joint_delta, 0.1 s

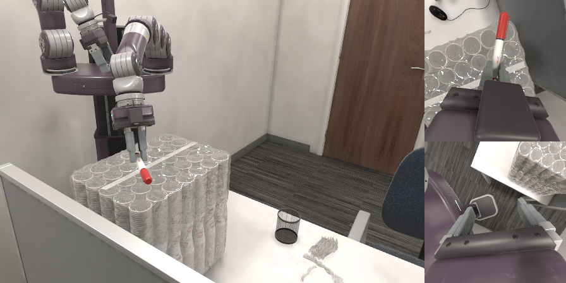R joints -32 -7 5 133 30 35 108, 282 25 569, 8 40 -91, 99 -15 3, 94. L joints -8 73 -8 44 -12 47 28, 731 129 443, 43 10 -90, 24 -97 1, 15. Torso joints 938. Camera 1503 175 827, -90 16 -41, 16 99 3

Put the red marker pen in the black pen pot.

R500500500500500500499500 L500487505517498491503485
